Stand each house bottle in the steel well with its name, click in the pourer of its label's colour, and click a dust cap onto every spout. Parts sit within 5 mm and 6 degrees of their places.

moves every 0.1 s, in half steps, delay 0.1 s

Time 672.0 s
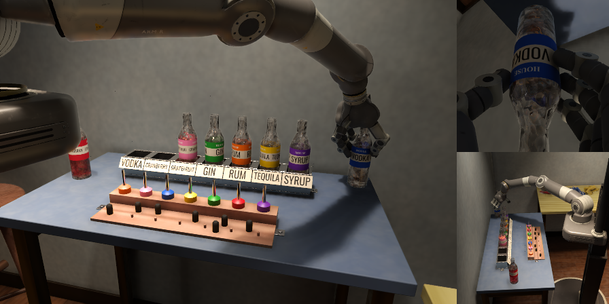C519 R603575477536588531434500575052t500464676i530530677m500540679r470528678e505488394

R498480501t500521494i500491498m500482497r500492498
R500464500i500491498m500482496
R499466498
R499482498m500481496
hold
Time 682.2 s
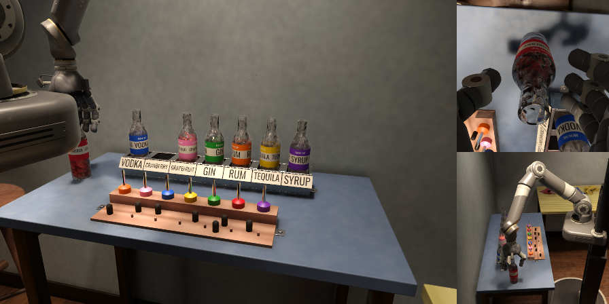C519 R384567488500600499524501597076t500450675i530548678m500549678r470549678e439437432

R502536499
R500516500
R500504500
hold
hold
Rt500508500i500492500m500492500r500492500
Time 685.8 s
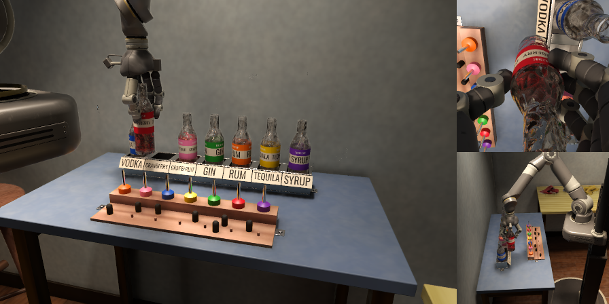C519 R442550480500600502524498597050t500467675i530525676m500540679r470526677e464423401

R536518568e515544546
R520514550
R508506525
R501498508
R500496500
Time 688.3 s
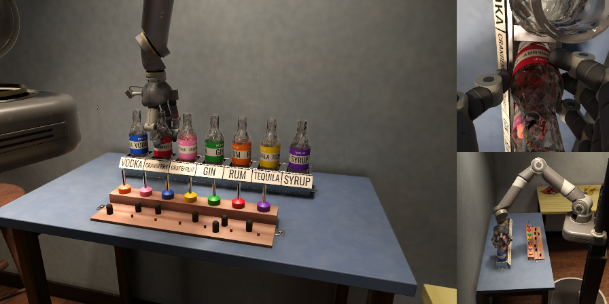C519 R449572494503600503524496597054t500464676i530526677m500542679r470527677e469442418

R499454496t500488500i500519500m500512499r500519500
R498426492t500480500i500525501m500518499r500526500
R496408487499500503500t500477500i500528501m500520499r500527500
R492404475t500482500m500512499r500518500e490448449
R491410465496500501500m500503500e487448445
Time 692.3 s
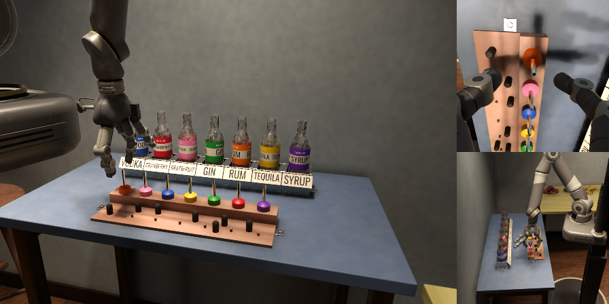C519 R433574443501600504524495597059t500453677i530620662m500535678r470620661e456418400

Rt500502499m500496499
Rt500508498i500502498m500486496r500502498
R500506500t500502499i500505495m500499499r500505496e510506505
R500524500t500510498i500503497m500491498r500503497e509518522
R503546501t500503500i500508493m500508502r500505496
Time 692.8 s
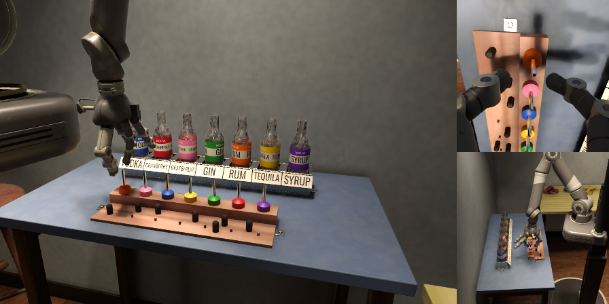C519 R433575443501600504524495597042t500462675i530618662m500527676r470620661e457418400

R501566504t500502501r500505496
R499568504t500499501i500505496
R501552502i500502498
R502530499
hold
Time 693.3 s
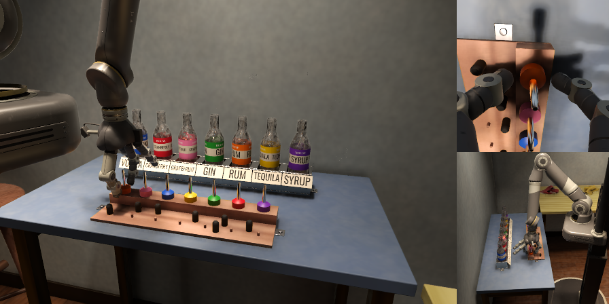C519 R433591443501600504524496597045t500464676i530624658m500533678r470625657e457429415

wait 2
R500500500
hold
Rt500506500m500494500
Rt500512500m500488500
Rm500488500
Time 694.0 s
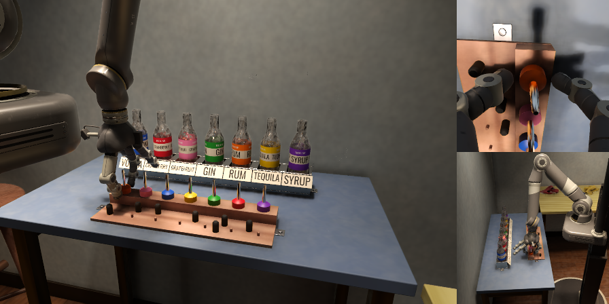C519 R433592443501600504524495597044t500465676i530625657m500532678r470625657e457430416

Rt500503499i500499501m500496499r500499501
R500500500t500505498i500495504m500491497r500496504
Rt500508497i500493506m500484494r500493506
R500494500t500510497i500493506m500483494r500492507
R499478498t500510497i500492506m500482494r500490508
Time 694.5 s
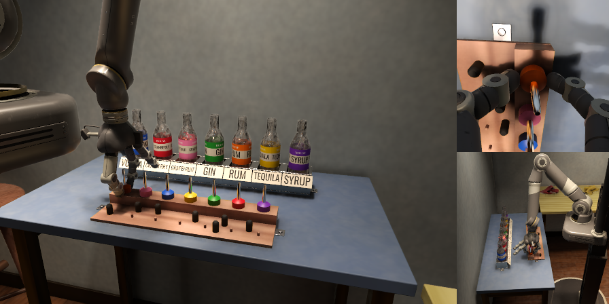C519 R433592443501600504524495597028t500474675i530621660m500525678r470622660e457430416

R499472498i500492506m500482494r500492506
R500482500t500510497i500492506
Ri500492505r500495503
Ri500492505
Ri500493504r500498501
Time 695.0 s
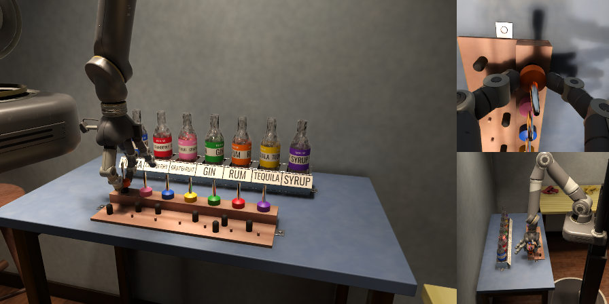C519 R433587443501600504524495597026t500474675i530610669m500524677r470609669e456426413

R500492500i500493504r500495503
R500476500
R504460501i500495502r500495503
R516452503
R534446508i500497501r500498501
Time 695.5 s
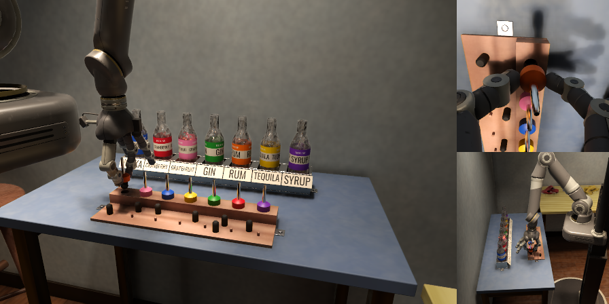C519 R433582444502600504524495597026t500474675i530600674m500524677r470604673e456423408

R555438514i500496502r500498501
R566432517e535480418
R571430519e532484423
R574432521
R574436523r500498501
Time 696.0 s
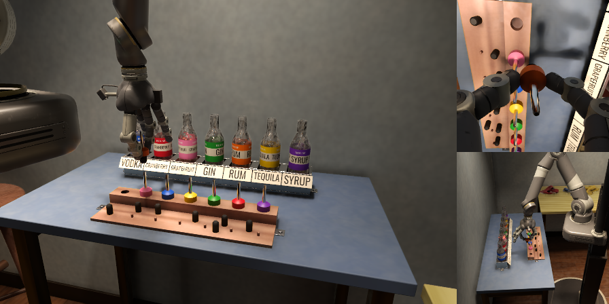C519 R448565447502600505524495597026t500474675i530595676m500524677r470601674e463416388

R577438526
R581442529
R582450533
R585460538502500499500e530518488
R587468544
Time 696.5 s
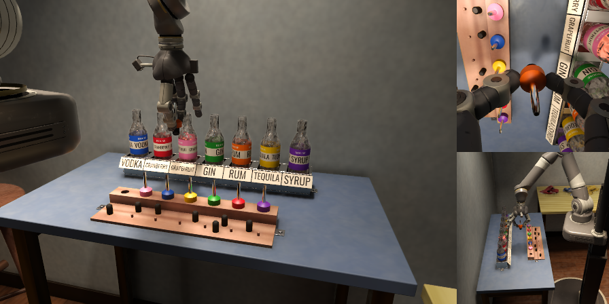C519 R469548454501600505524495597026t500474675i530594677m500524677r470600675e466415377

R586474546
R585478551
R586480552
R587484550
R585488549e536544528
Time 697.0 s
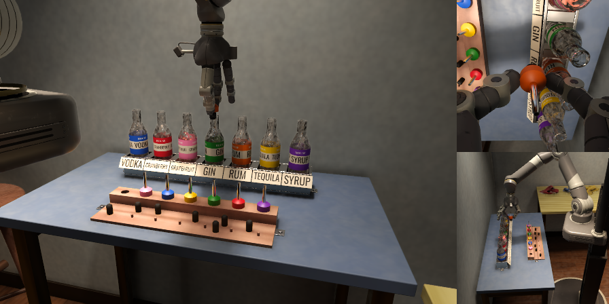C519 R494541468501600505524495597026t500474675i530594677m500524677r470600675e476423380

R576492547
R560496536
R536498522
R516498510
hold
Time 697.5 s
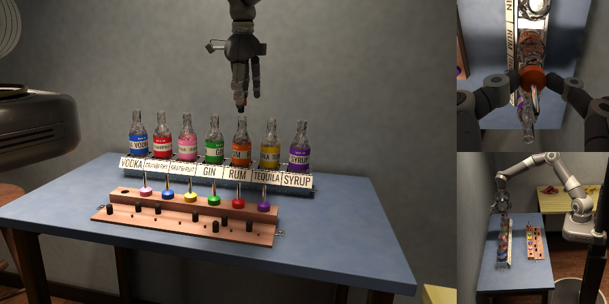C519 R512539478501600505524495597026t500474675i530594677m500524677r470600675e483433387

R500500500
hold
R499504498502500499500t500516495i500503498m500475490r500501499
R500516500t500526489i500504498m500460480
R500526500502500499500t500531486i500502499m500455475r500500499
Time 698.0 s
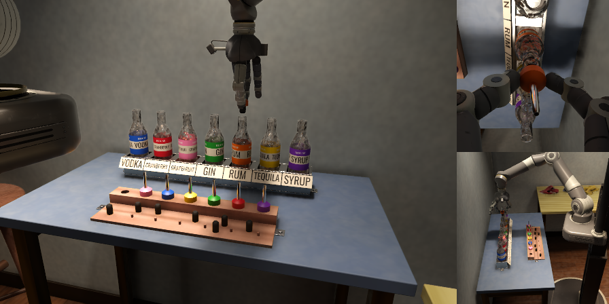C519 R512540479502600506524494597026t500474675i530595676m500523677r470600675e483433387

R498532501m500454475r500497501
R500532500i500498501r500496502
R500534500r500496502
R500534500i500498501
R500532500
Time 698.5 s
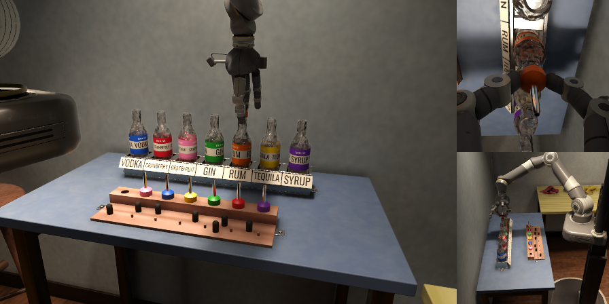C519 R512548479502600507524493597024t500475674i530596676m500523677r470596676e485436389

R500536500
R501536502
R501536502
hold
R500536500
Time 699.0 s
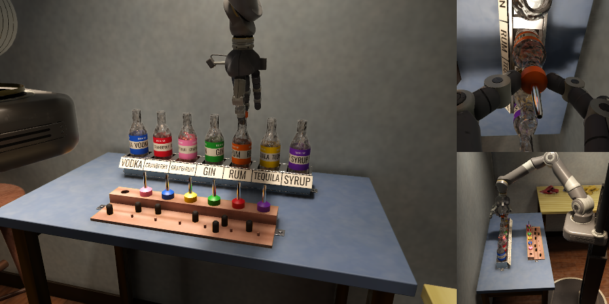C519 R512548479503600507524492597024t500476673i530595676m500524677r470595676e486436389

R500526500
R500500500e503502497
R500484500e500494494
R500484500e497494497
Re497494499
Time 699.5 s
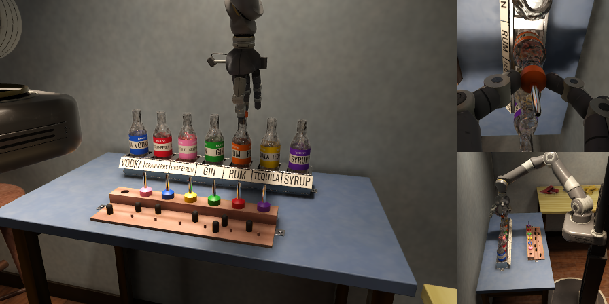C519 R512547479502600506524493597025t500475674i530595676m500523677r470595676e486436388

R498492501
hold
hold
hold
hold
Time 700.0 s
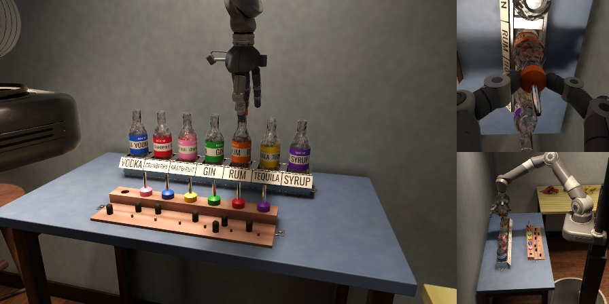C519 R512546479502600507524493597025t500475674i530595676m500523677r470595676e485435388

hold
hold
hold
hold
R500504500t500528488m500458478
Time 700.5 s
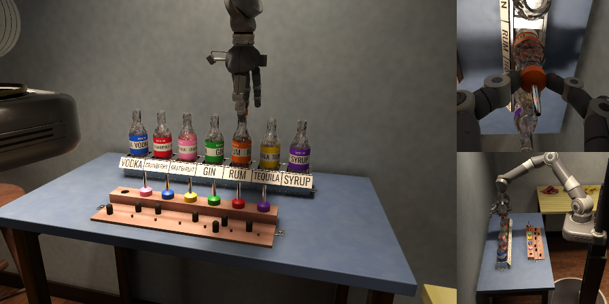C519 R512546479502600507524493597025t500475674i530595676m500523677r470595676e485435388

R499510498t500513496m500479493
Rt500499500m500500501
Rt500498500m500501500
R500498500t500497500m500502500
R500496500t500497499m500503499
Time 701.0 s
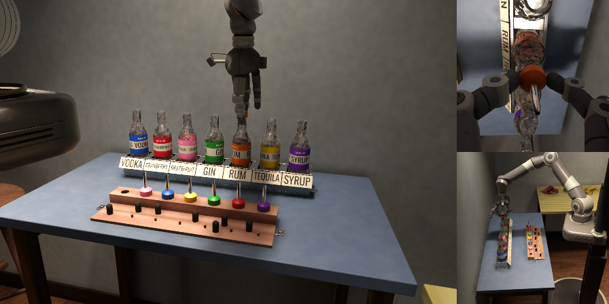C519 R512547479502600507524493597029t500472675i530595676m500525678r470595676e486436388

R500490500t500493500i500511494m500508499r500511494
R500482500t500492501i500519490m500507500r500517491
R500472500i500523486r500517490
R500464500t500497501i500516489r500516489
R500458500i500510491r500514490
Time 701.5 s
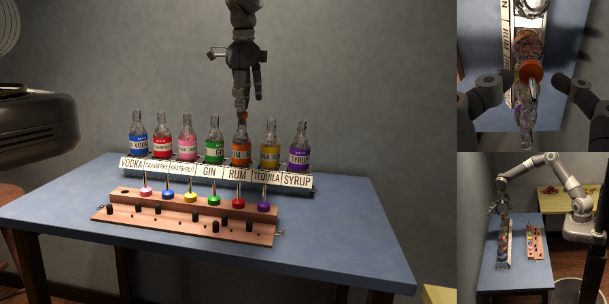C519 R512542479502600507524493597044t500465676i530616665m500533678r470611667e484434388

R497452499i500508493r500511492
R496454489i500508493
R493458473i500508493r500502498e485476473
R489464451i500504496r500501499e482468457
R485470433498500501500r500503497e477462447
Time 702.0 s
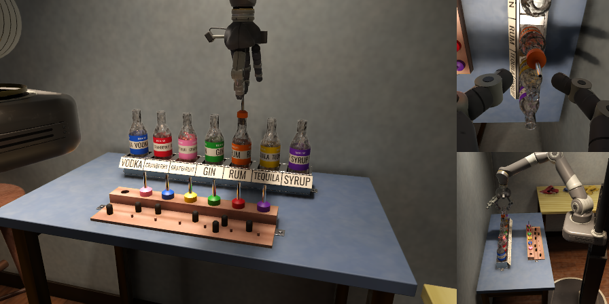C519 R511530475502600507524493597045t500464676i530624657m500533678r470622659e480428383

R486488423
R484508417
R479522414
R475532414
R469548422497500503500
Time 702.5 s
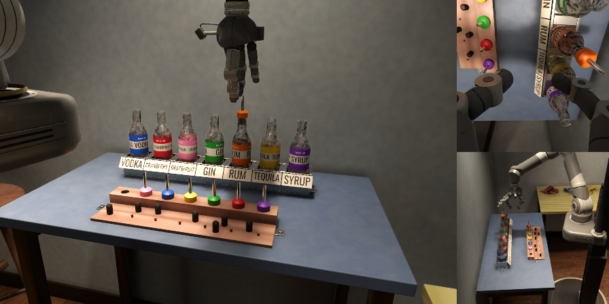C519 R506531452502600506524493597045t500464676i530625657m500533678r470622659e472418368

R468562432e496496474
R470574445e507504483
R472580450e515508493
R474584458e522514503
R476588464e527522512
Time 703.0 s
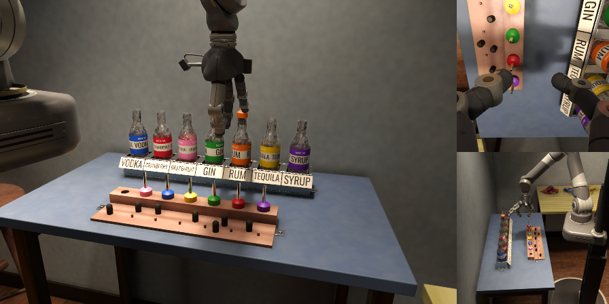C519 R498550435501600505524495597045t500464676i530625657m500533678r470622659e471416361

R480590471e532528521
R486592475e535534531
R488594483e538540540
R493592490499500498500e538544547
R496582495
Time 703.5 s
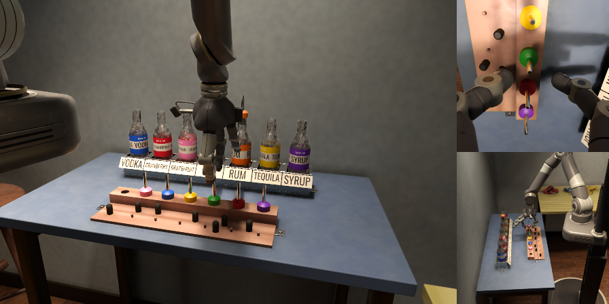C519 R493576428501600505524495597045t500464676i530625657m500533678r470622659e481425368

R499570498
R500550500
R500534500
R500516500
R500504500
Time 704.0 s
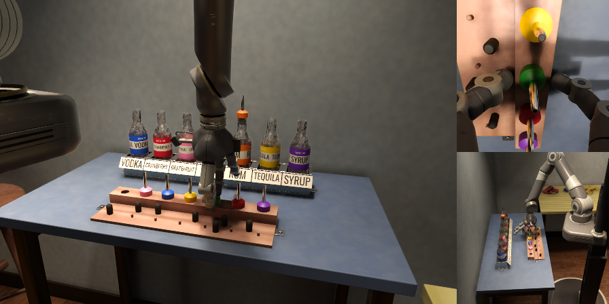C519 R493592428501600504524496597045t500464676i530625657m500533678r470622659e488435379

hold
hold
Rt500508500m500492500r500502498
Rt500512500m500488500
Rt500512500
Rt500502499i500499501m500497499
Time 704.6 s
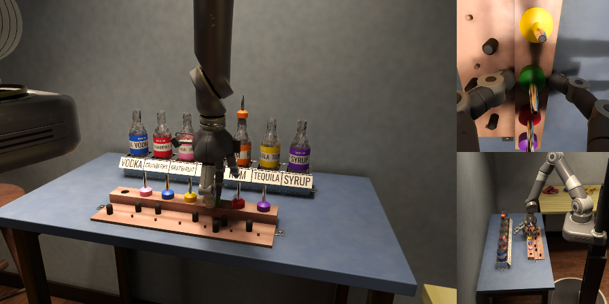C519 R493592428501600505524495597034t500469676i530625657m500527678r470622660e488435379

Rt500504498i500495504m500491497r500500499
Rt500508497i500493506m500484494r500497503
R500492500t500510497i500492506m500482494r500493505
R499476498t500510497i500492506m500482494r500493505
R499472498t500510497i500492506r500493505
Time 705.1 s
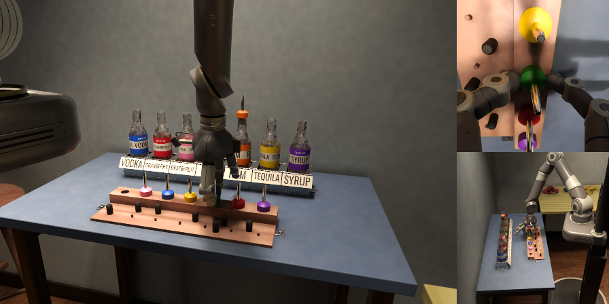C519 R493591428501600504524495597027t500474675i530619662m500524678r470617664e487434379

Ri500492505r500492505
R501498502i500492505r500492505
Ri500492505r500492505
Ri500492505r500492504
R500486500i500492504r500494503
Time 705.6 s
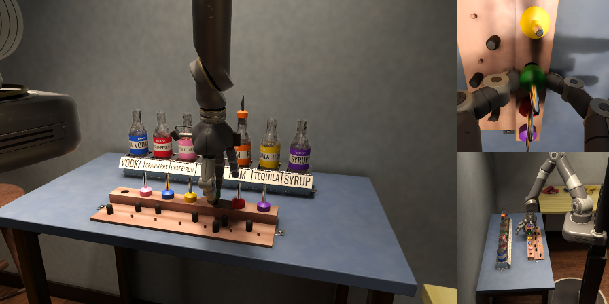C519 R493587428501600504524495597026t500474675i530607670m500524678r470605671e486432377

R500466500i500492504r500495502
R497440505i500493504r500495502
R496414514e469458455
R490402528
R487404544
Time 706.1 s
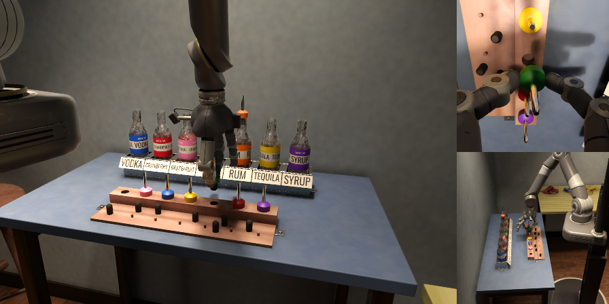C519 R493575430502600505524495597026t500474675i530596676m500524678r470596675e481425370

R483412560
R481418571
R481426578
R485432585501500502500e493498523
R494444592e506512534
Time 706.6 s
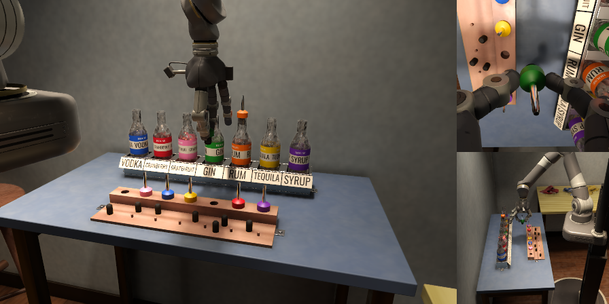C519 R488551446502600505524495597026t500474675i530595676m500524678r470596676e471417370

R504458599e516522550
R511472606502500499500e521530560
R515482606e521538567
R514488592
R512494570
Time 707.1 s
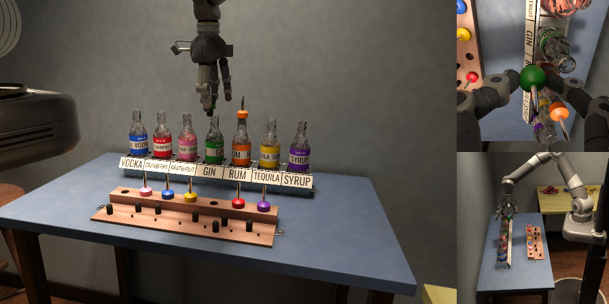C519 R489540474501600505524495597026t500474675i530595676m500524678r470596676e475423384

R509496541
R505498515
hold
hold
hold
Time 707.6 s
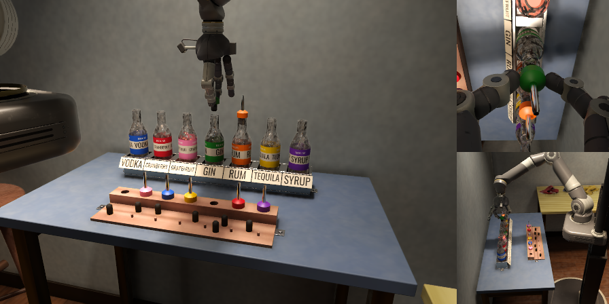C519 R491539484502600505524495597026t500474675i530595676m500524678r470596676e476428392

R500512500502500499500t500518494i500503498m500471488r500502499
R500524500t500529488m500457477r500503499
R500532500t500531486i500501499m500455474r500501500
R500534500t500531486m500454474r500499500
R500534500i500498501r500497501
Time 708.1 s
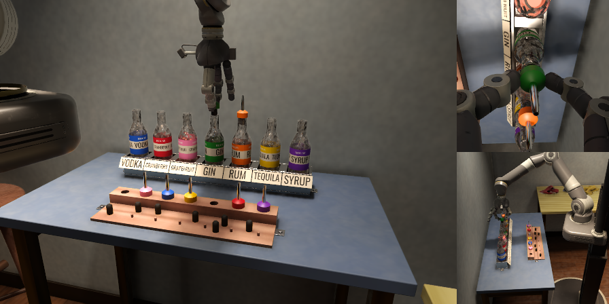C519 R491543484502600506524494597025t500475675i530597675m500523677r470598675e477429393

R500534500
R500532500i500498501
R502538499
R501536502e514518504
hold
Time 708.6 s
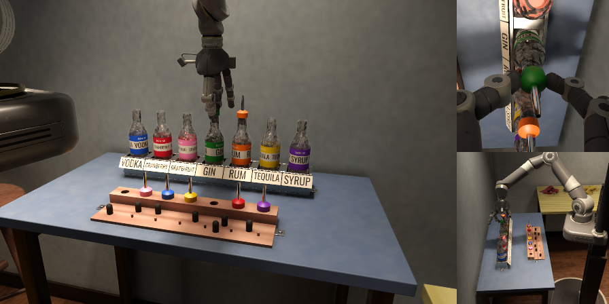C519 R491548484502600507524493597024t500476674i530595676m500523677r470595676e479431395

hold
R500508500
R500486500
R500482500
hold
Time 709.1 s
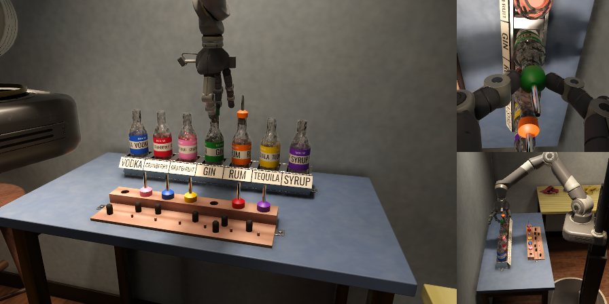C519 R491548484502600506524494597024t500475674i530595676m500523677r470595676e479431393

hold
hold
R501504502t500523490m500464483
R500510500t500508498m500487496
Rt500499500m500501500
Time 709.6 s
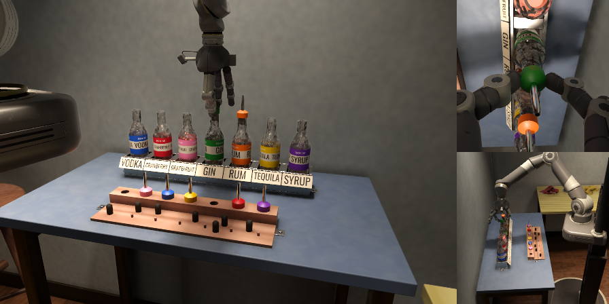C519 R491547484502600506524494597025t500475674i530595676m500523677r470595676e478431393

Rt500498500m500502500
Rt500497500m500502500
R500498500t500496500m500503500
R500490500t500492500i500514493m500507500r500514493
R500480500t500491500i500520489r500520489
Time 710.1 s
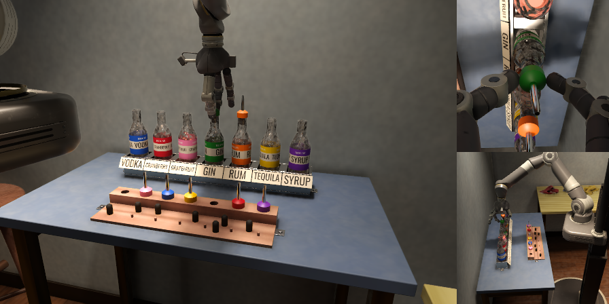C519 R491547484502600506524494597032t500471675i530595676m500527678r470595676e479431394

R499470498t500494501i500522486r500520488
R499464498t500498501i500516489r500516489
R500458500i500511491r500511491
R499454498i500507494
R494456489r500504496e490482480
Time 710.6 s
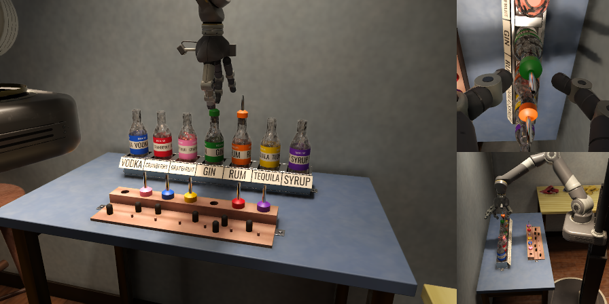C519 R491539484502600506524493597046t500464676i530622660m500533678r470620661e476427391

R490458476i500505496
R486466456
R479474440
R474492424498500501500i500501499
R475510416
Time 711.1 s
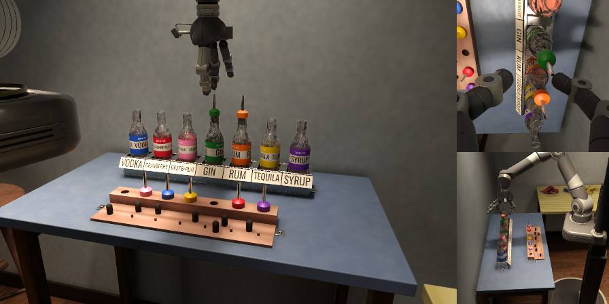C519 R488528475502600507524493597045t500464676i530625657m500533678r470624657e470419382

R482524411e476472445
R488530409
R490544417497500503500
R490558430
R491572440
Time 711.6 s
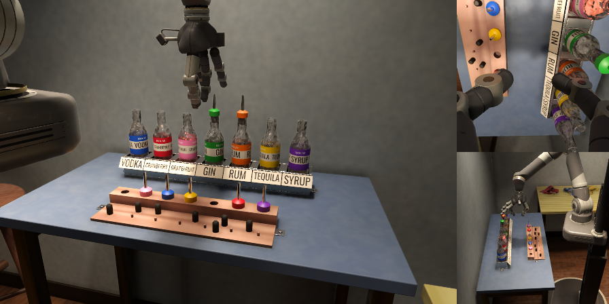C519 R483535451502600506524494597045t500464676i530625657m500533678r470624657e462411368

R487578447
R485584454e528520510
R487588460e536526520
R490592468e536530533
R490592474e535534544
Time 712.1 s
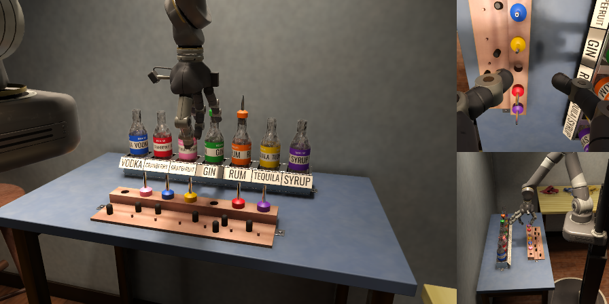C519 R480558437501600505524495597045t500464676i530625657m500533678r470624657e469415369

R490592482e536540554
R494590487499500498500e533542563
R498582494
R499570498
R500552500
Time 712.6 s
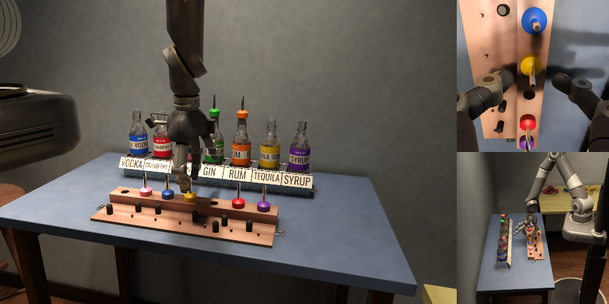C519 R478583432501600504524496597045t500464676i530625657m500533678r470624657e479426384

R500534500
R500516500
hold
hold
hold
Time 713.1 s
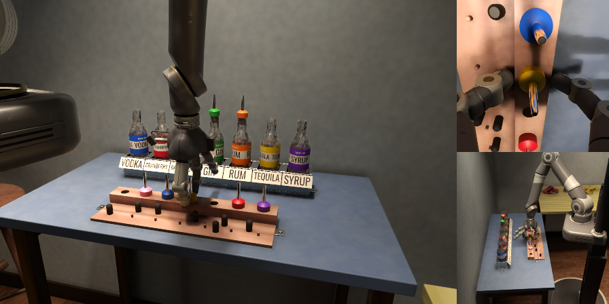C519 R478592432501600504524495597045t500464676i530625657m500533678r470624657e480431392

hold
Rt500508500m500492500
Rt500512500m500489500
Rt500512500m500489500
Rt500503499i500499501m500497499r500500501
Rt500505498i500496503m500491497r500496503
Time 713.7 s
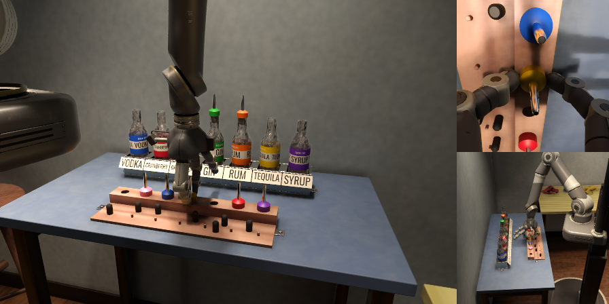C519 R478592432501600504524495597029t500473676i530625657m500525678r470624657e480431392

Rt500509496i500493506m500485494r500493506
R500492500t500511496i500493506m500482494r500493506
R499476498t500510497i500492506r500492506
R499472498i500492506r500492506
R500486500i500492506r500492506
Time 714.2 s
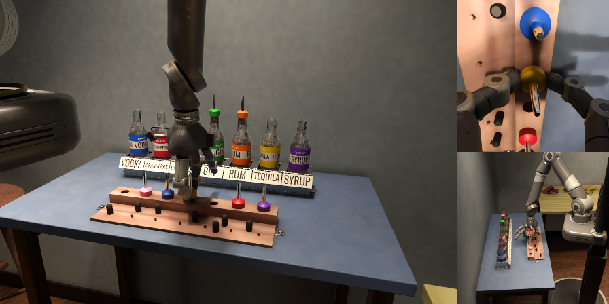C519 R478588432502600505524495597026t500474675i530615665m500524677r470616664e479429390

Ri500492505r500492505
Ri500492505r500492505
Ri500493504r500492505
R499488498i500493504r500492505
R500468500i500494503r500492504
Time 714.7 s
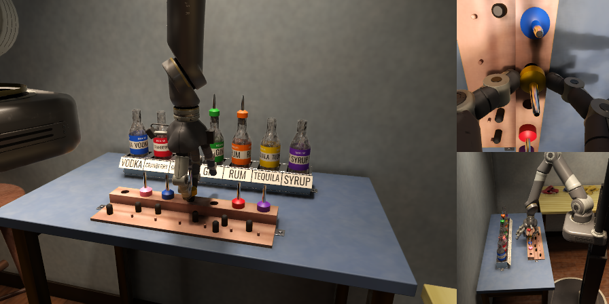C519 R478587432501600504524495597026t500474675i530604672m500524677r470604672e479428388

R505440503
R512416505i500496502e481462428
R524404509i500496502r500497501
R536402514
R542404520
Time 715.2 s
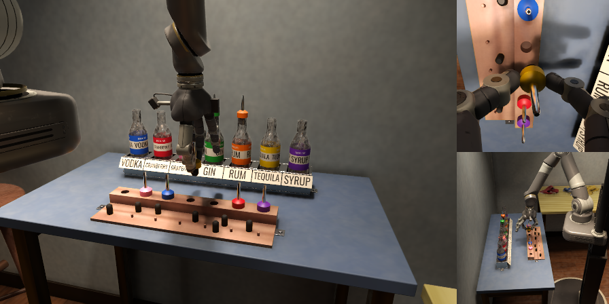C519 R482567433502600505524495597026t500474675i530597676m500524677r470596676e473419374

R548408525
R551412530
R557414534e496496480
R559420540
R562428550
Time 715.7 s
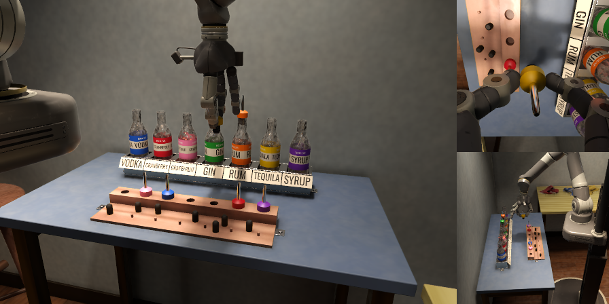C519 R496542441502600505524495597026t500474675i530596676m500524677r470595676e468414364

R562444562
R563462574
R568484577502500499500
R577506570e557556547
R581524563e557564549
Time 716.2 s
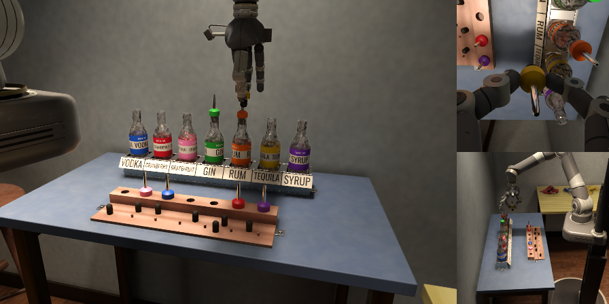C519 R514531460501600505524495597026t500474675i530596676m500524677r470595676e475420372

R581532558e550566551
R570532549
R554526537
R532516521
R513506508
